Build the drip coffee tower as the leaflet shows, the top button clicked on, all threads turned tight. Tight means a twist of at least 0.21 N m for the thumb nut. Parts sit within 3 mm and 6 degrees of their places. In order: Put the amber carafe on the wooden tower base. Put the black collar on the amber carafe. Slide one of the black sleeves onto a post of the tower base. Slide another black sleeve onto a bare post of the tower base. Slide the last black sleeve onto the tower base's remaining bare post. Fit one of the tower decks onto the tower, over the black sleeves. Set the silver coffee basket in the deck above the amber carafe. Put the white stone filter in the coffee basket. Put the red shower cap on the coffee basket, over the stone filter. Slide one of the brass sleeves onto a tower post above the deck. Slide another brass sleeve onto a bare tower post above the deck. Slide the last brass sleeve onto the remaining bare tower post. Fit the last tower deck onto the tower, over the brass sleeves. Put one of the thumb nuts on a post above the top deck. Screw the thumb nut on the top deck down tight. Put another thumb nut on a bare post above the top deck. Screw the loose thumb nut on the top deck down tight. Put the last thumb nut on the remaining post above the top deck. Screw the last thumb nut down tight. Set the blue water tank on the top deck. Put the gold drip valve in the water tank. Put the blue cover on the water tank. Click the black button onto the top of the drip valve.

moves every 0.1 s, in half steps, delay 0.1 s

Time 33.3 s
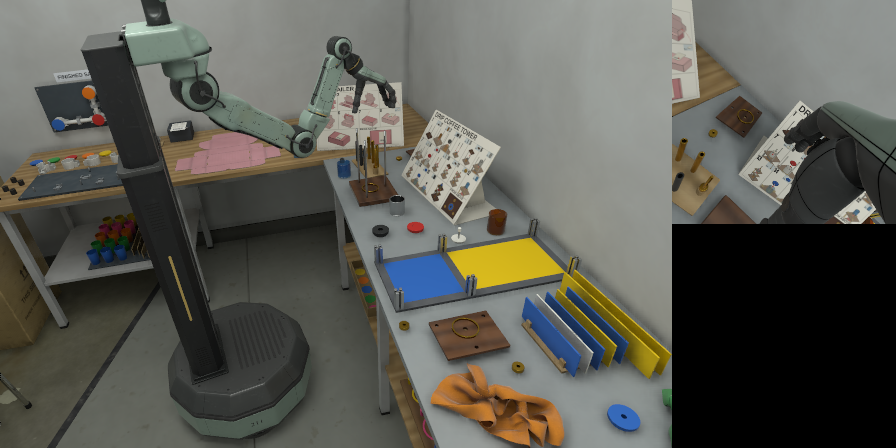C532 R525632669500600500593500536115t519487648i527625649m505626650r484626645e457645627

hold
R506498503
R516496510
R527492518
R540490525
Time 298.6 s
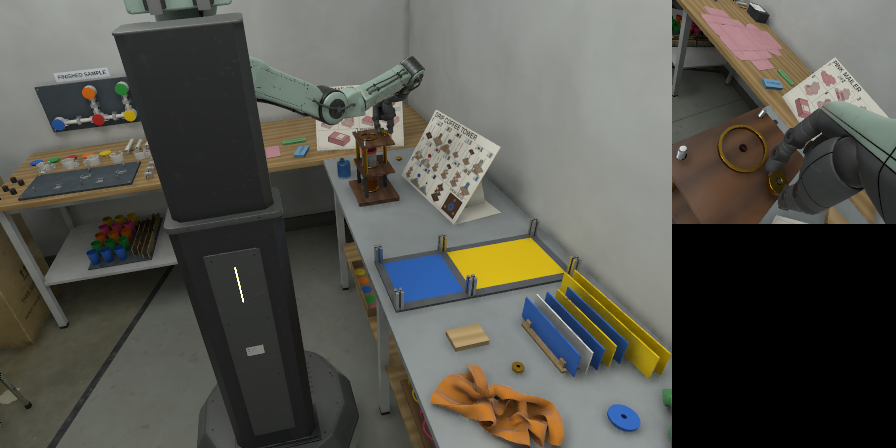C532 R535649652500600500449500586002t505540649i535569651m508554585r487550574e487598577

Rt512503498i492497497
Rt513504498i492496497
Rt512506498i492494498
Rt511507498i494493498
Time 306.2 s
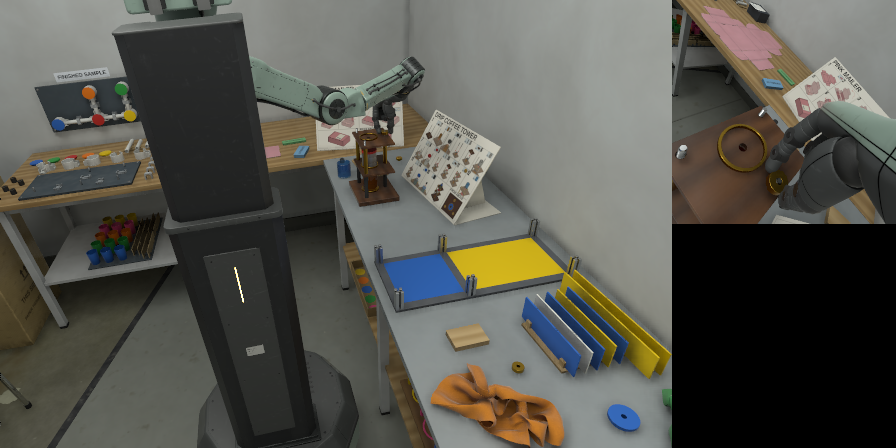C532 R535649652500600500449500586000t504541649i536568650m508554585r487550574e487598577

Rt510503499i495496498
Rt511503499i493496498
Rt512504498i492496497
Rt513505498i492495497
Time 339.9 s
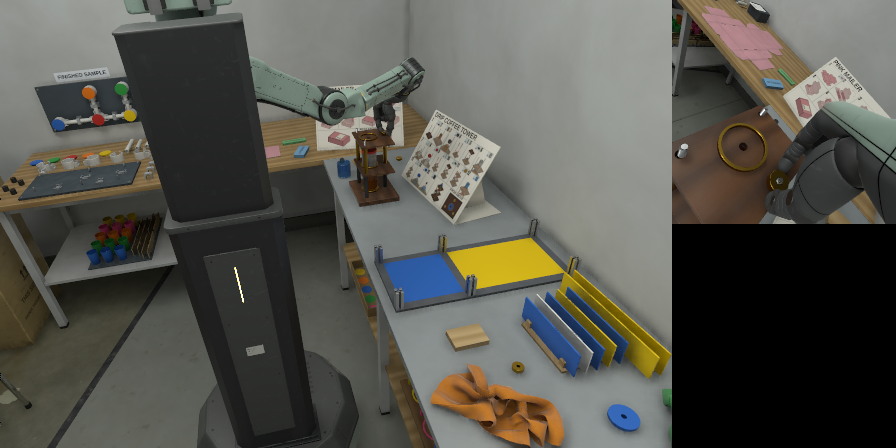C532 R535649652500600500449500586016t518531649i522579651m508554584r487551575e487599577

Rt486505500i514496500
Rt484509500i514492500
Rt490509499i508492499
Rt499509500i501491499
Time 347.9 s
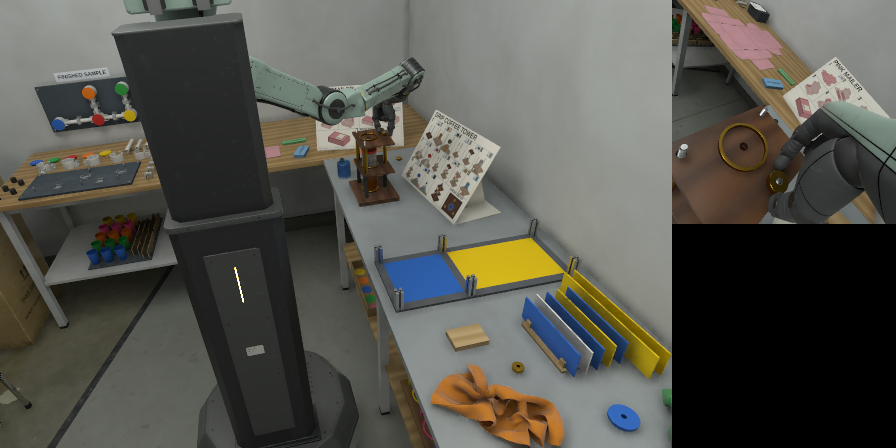C532 R535650652500600500449500586013t508533649i532577650m508554584r487551575e487599577

Rt494509500i506492500
Rt502510500i498491499
Rt508510500i494490498
Rt509506500
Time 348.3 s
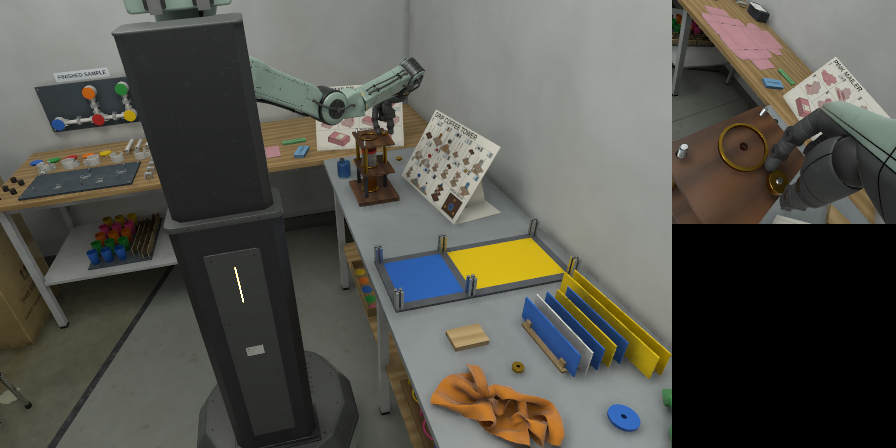C532 R535650652500600500449500586000t503542649i536568650m508554584r487551575e487599577

Ri496494498
Rt508505500i496495498
Rt509505500i496495498
Rt510504499i495496498
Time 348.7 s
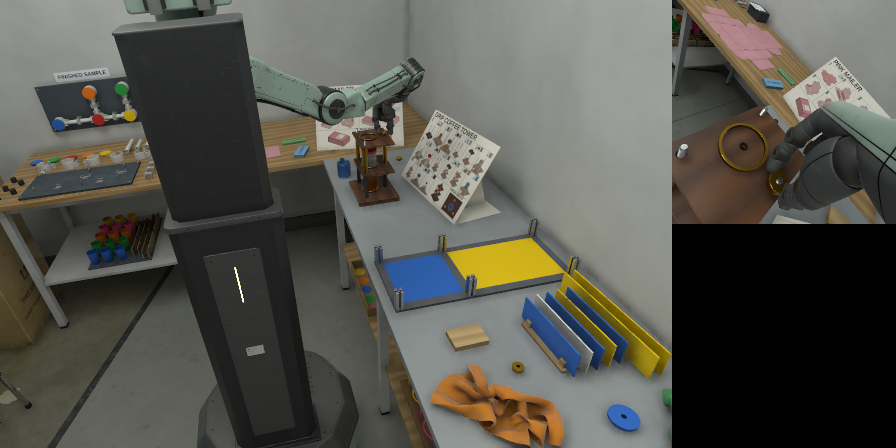C532 R535650652500600500449500586001t504541649i534569650m508554584r487551575e487599577

Rt511504499i495496498
Rt511505499i494496498
Rt511505499
Rt511506499i496495498
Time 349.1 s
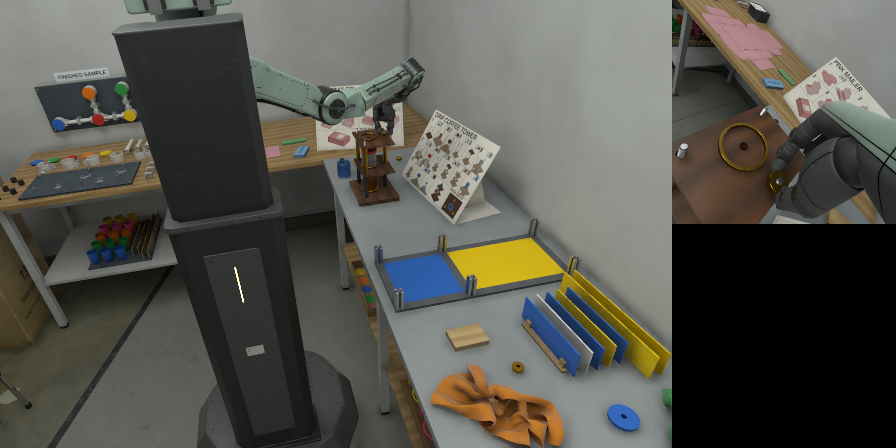C532 R535650652500600500448500586006t508538649i529572651m508554584r487551575e487599577

Rt508507498i497493497
Rt506503499i498497498
Rt504497500i500503499
Rt503495501i501506500
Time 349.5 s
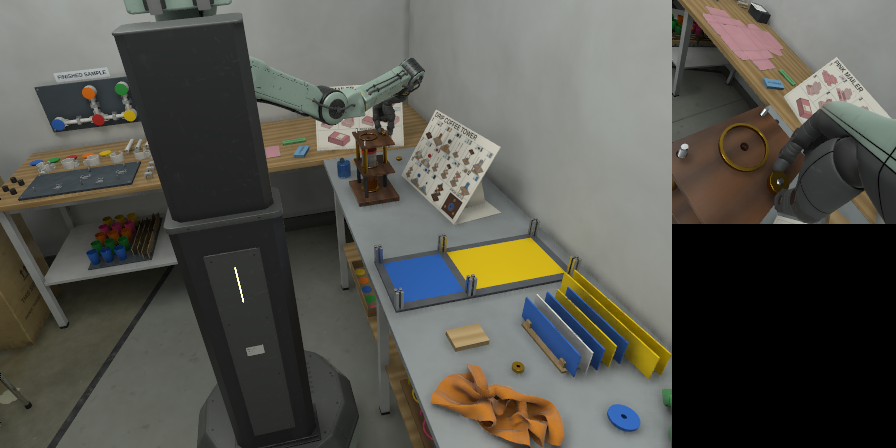C532 R535650652500600500448500586009t509536648i527575650m508554584r487551575e487599577

Rt504495501i500505501
Rt504497500i497503500
Rt506498500i495502500
Rt506499500i495501500
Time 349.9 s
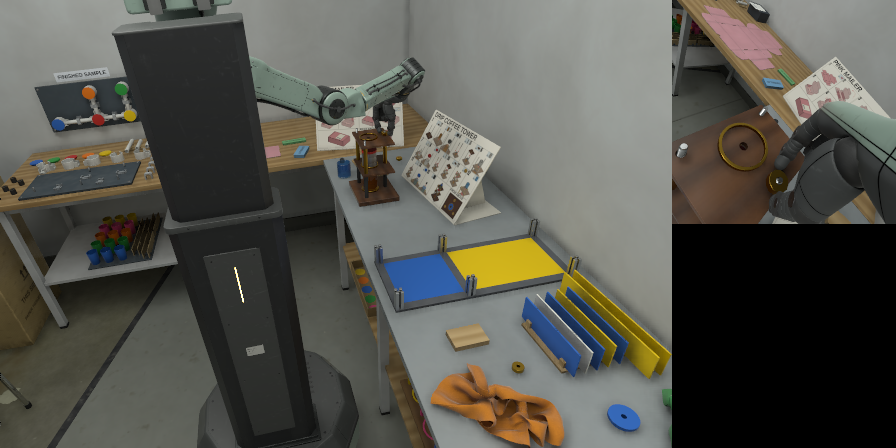C532 R535650652500600500449500586016t515532649i524580650m508554584r487551575e487599577

Rt499500500i501500500
Rt501500500i498501500m500499504r500499503
Rt502500500m500499505r500498505
Rt504504500i497500500m500499505
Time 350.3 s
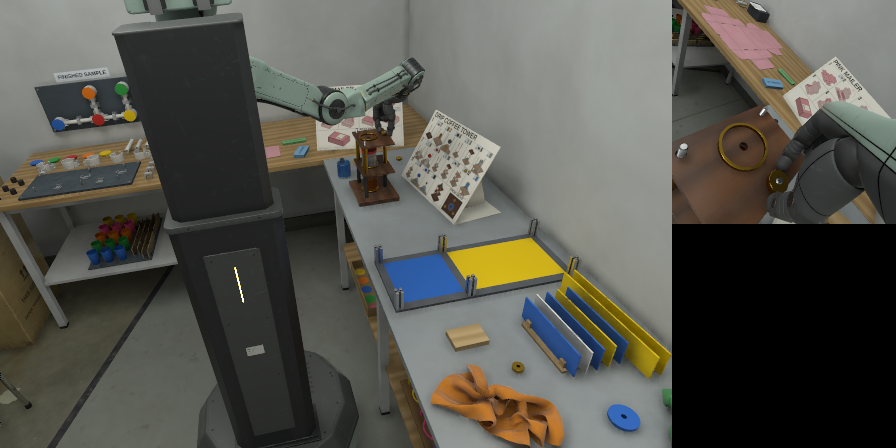C532 R535650652500600500449500586017t518531649i522581650m508553587r487549578e487599577

Rt502507500i499496500
Ri500495500
Rt500501499i500495500
Ri500495500
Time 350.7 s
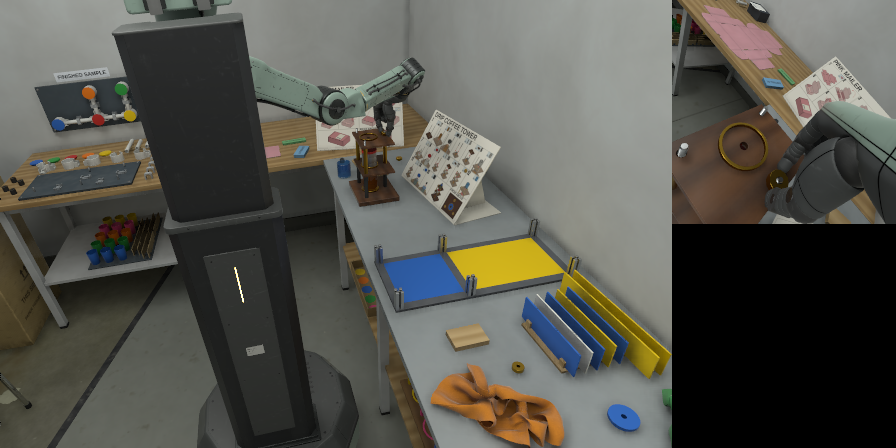C532 R535650652500600500449500586012t519534650i521577650m508553589r487549580e487599577

Rt501517495i502486496m500500499r500500499
Rt504538486i506468486m500500496r500500497
Rt507554474i510454473r500500496
Rt507555471i510452471m500500496
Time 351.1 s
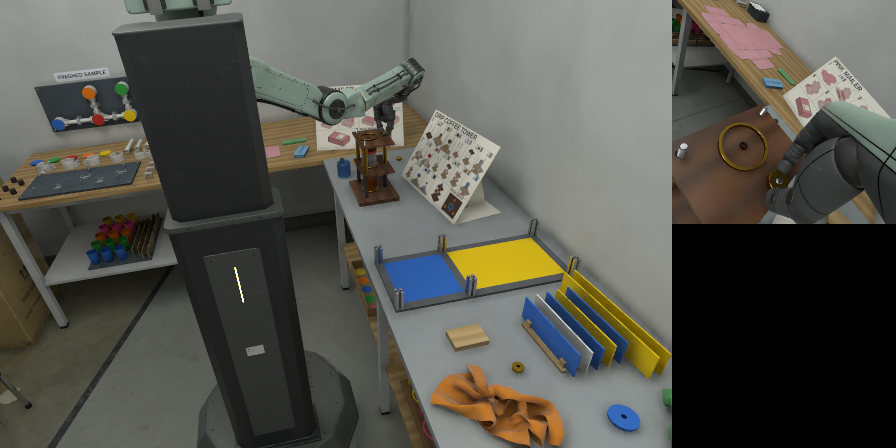C532 R535650652500600500449500586008t520536649i521574650m508553586r487549577e487599577

Rm500500496r500500497
Rt507554471m500500496r500500497
Rm500500496r500500497
R497500503500500500500i510451471m500500496r500501497
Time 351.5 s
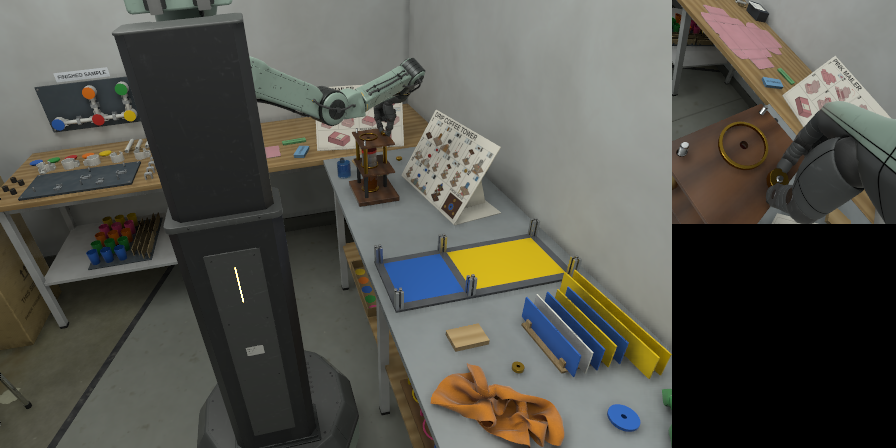C532 R536650652500600500449500586007t520538648i521576650m508553581r487549573e487599577

R499500501t507552471r500501497
Rm500500497r500501497
Rm500501497r500501497
hold
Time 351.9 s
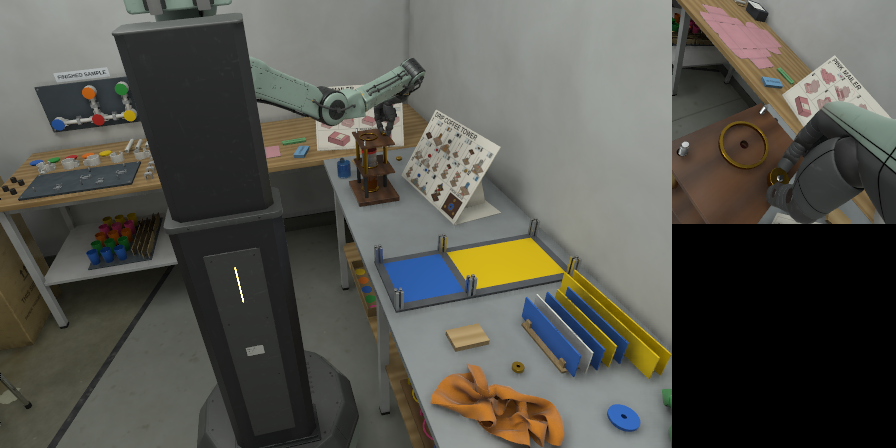C532 R536650651500600500449500586007t520539648i521577650m508553577r487550569e487599577

R497498503
R499498501t507551472m500500499r500501499
hold
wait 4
R497498500
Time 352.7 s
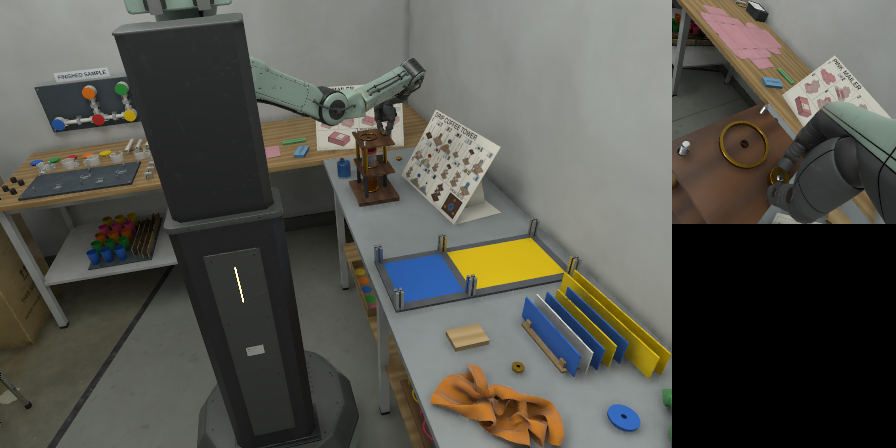C532 R536650651500600500449500586007t520540648i521577650m508554576r487551568e487599577

hold
hold
hold
hold
R499498501
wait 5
R499498501500500500500
R499498501500504500500
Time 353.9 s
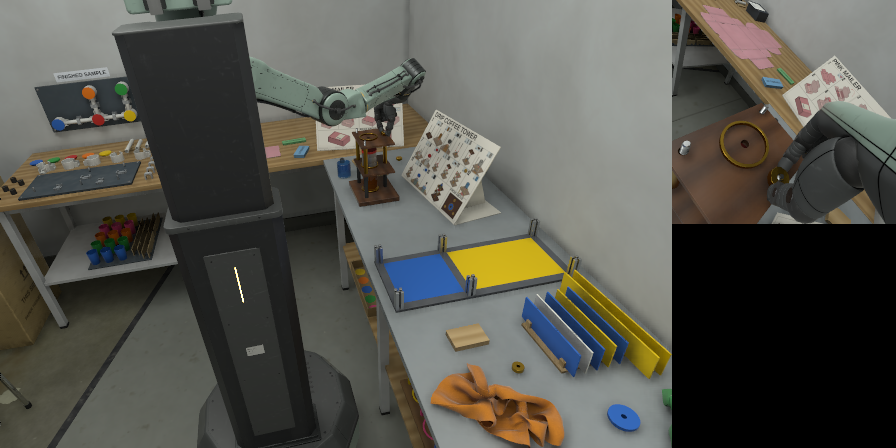C532 R536650651500600500449500586007t520540648i521578650m508554576r487551568e487599577

R499498501500506500500
R499498501500508500500
R499498501500508500500
R499498501500508500500
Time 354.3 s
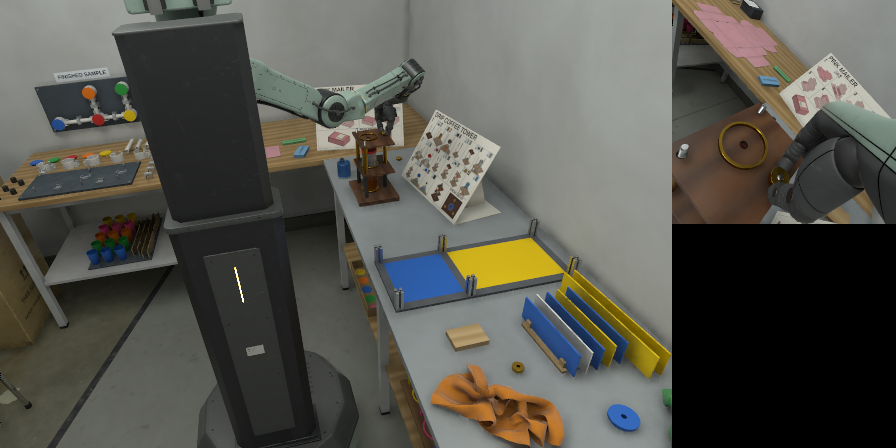C532 R536650651499600500454500589007t519540648i521578650m508554576r487551568e486601576

R499498501500506500500
R499498501499508499500
R500498503499508499500
R500498503500508500500
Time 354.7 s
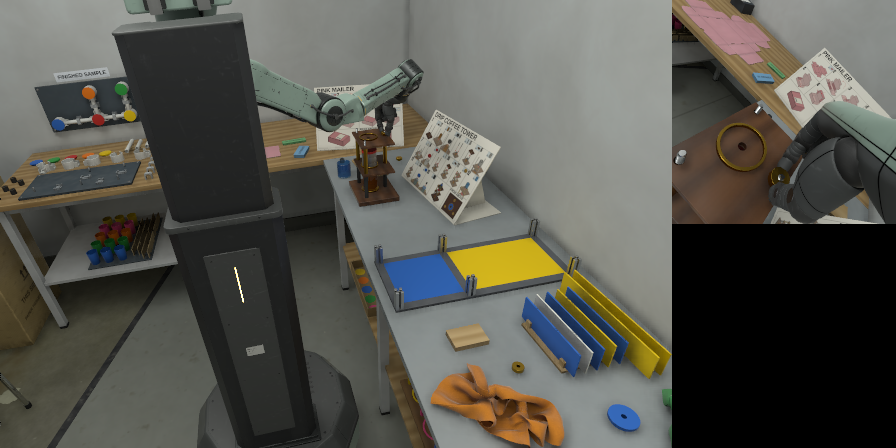C532 R536650651500600500459500591006t518540648i521578650m508554576r487551568e484604575

R500498503501508499500
R500498503501508499500
R500498503500508500500
R500498503500508500500
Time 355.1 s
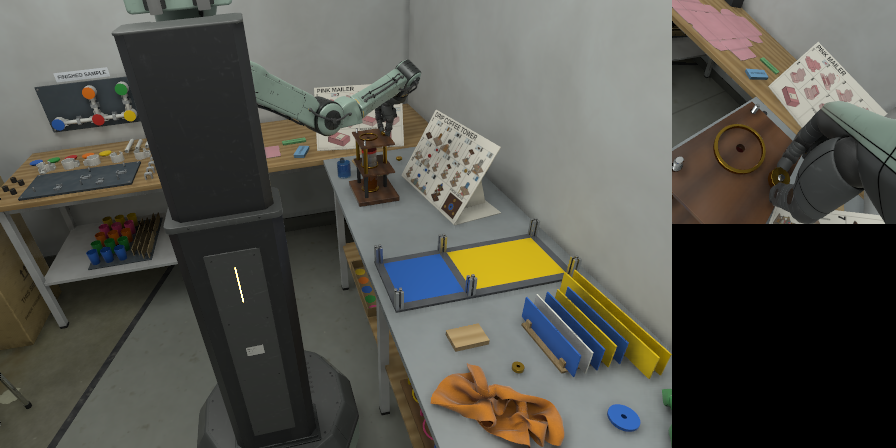C532 R535650651500600500464500593006t517540648i522578650m508554576r487551568e483606574

R503498503500508500500t512550472i510449472
R503498503500508500500
R501498501499508499500
R501498504499508499500
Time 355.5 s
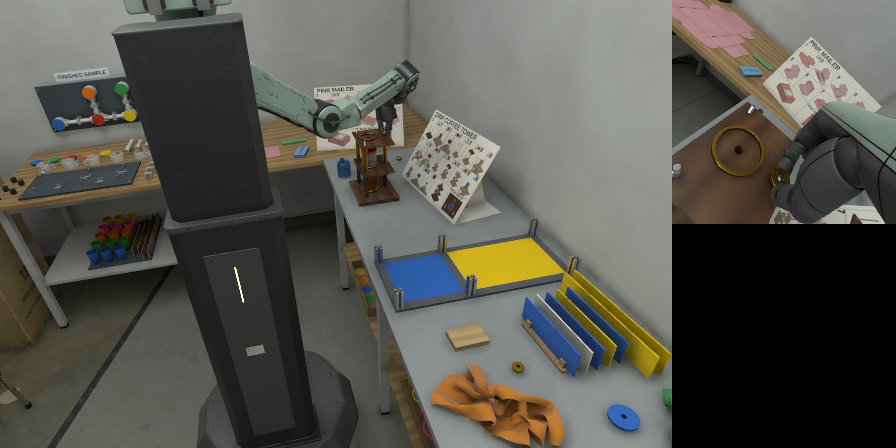C532 R535650651499600500469500595006t516541648i522578650m508554576r487551568e482608573

R503498503500508500500
Rt514550472i510450472
R500500500500498500500
hold
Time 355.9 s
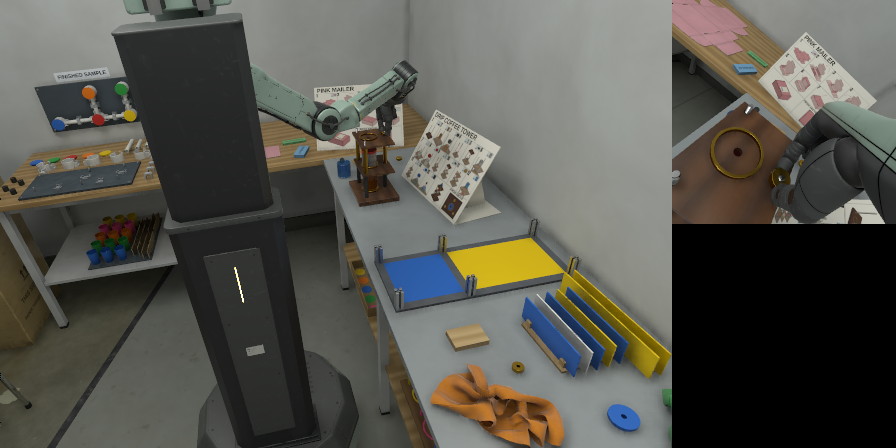C532 R535650651499600500473500596006t515541648i522577650m508554576r487551568e481608573

R501500501t515550471
hold
hold
Rt511537483i506462484
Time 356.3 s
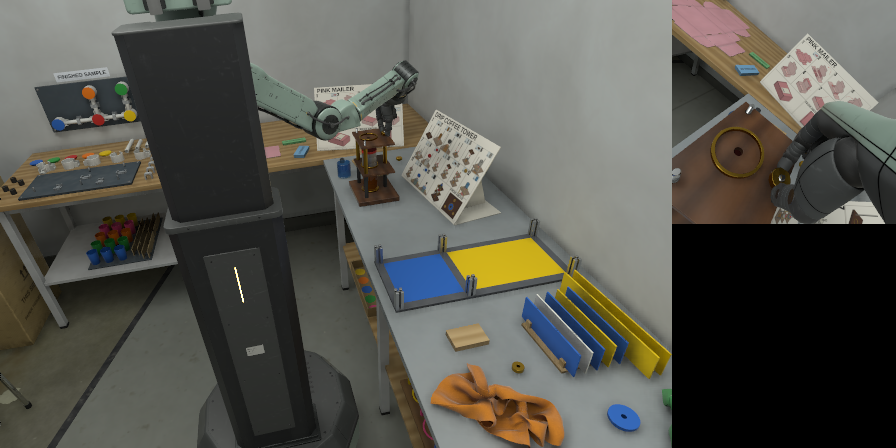C532 R535650651499600500471500596006t516540648i522577650m508554576r487551568e482608573

Rt503511497i501488497
Rt500499500i499500500
Ri499501500
Ri500501500
Rt500501500i500501500
Rt501498499i500503499
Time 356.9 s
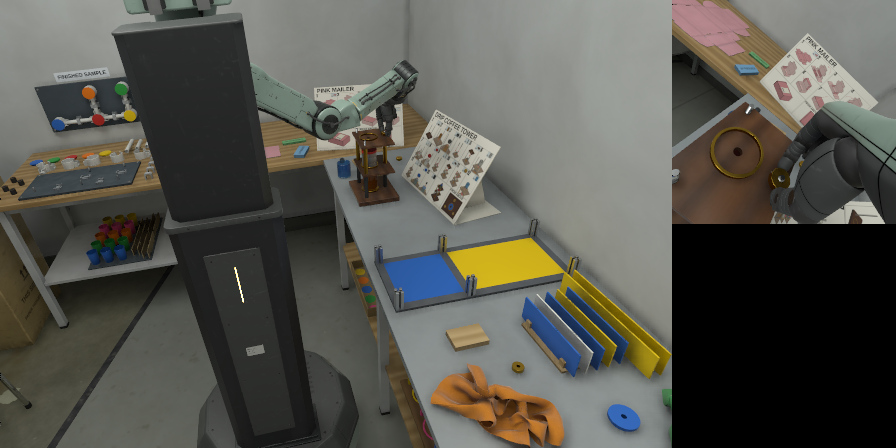C532 R535650651499600500472500596010t515538648i521580650m508554576r487551568e481608573

Rt502491500i499507500m500499505r500499504
Rt504484500i499512500m500498508r500499506
Rt503489501i499508500m500499510r500499506
Rt502495501i499503500m499500507r500499506
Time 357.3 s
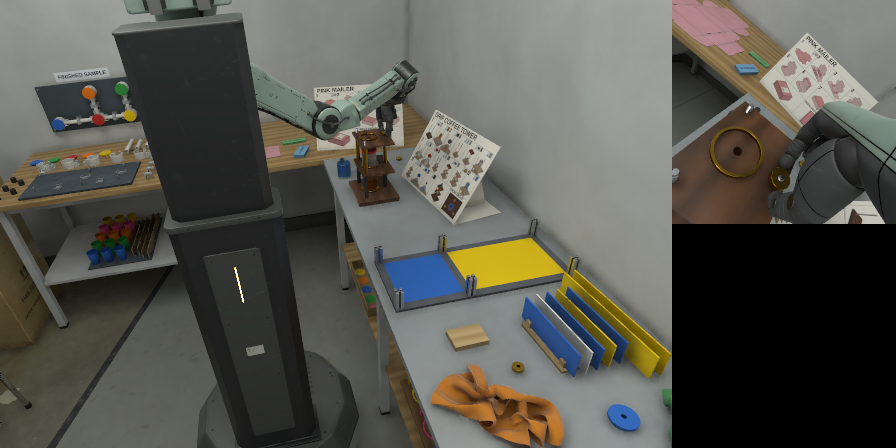C532 R535650651499600500472500596025t518527648i520589650m508552582r487550572e481608573

Ri500498500m499500505r500499506
Ri500497500m500500503r500499505
Ri500497500m500500502
hold
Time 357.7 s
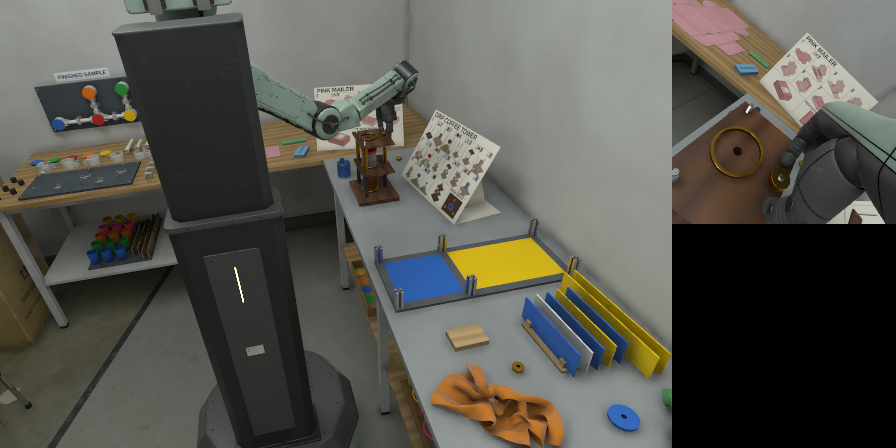C532 R535650651499600500472500596027t519525649i520588650m508552588r487549579e481608573

Rm500500501
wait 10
R500500500500496500500
R500500500500490500500
R500498500500488500500
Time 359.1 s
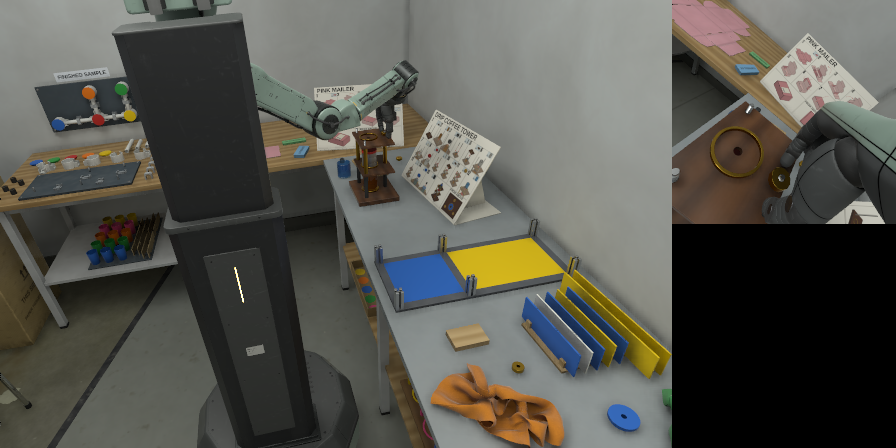C532 R535650651499600500470500595026t519525649i520588650m508552589r487549580e482607573

R499500499500490500500
R497500500500490500500
R499498501500488500500
R500498500500488500500
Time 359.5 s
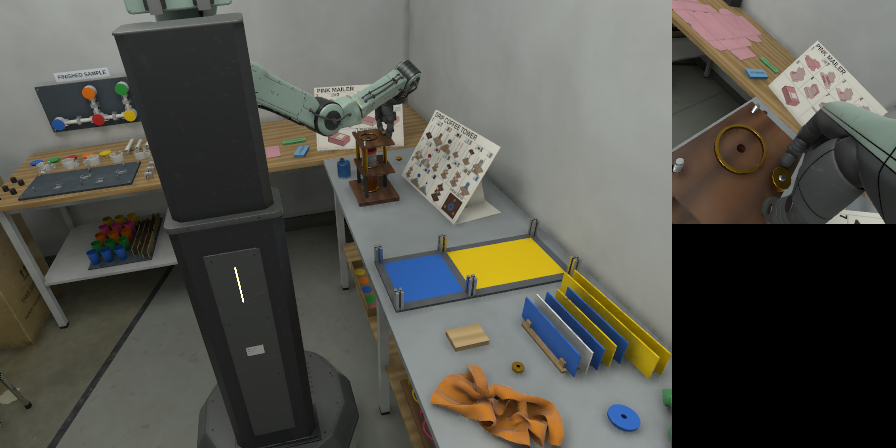C532 R535650651499600500462500592026t519525649i520588650m508552589r487549580e484604575

R500500500500488500500
R500500500500488500500
R500500500500490500500
R499500499500490500500
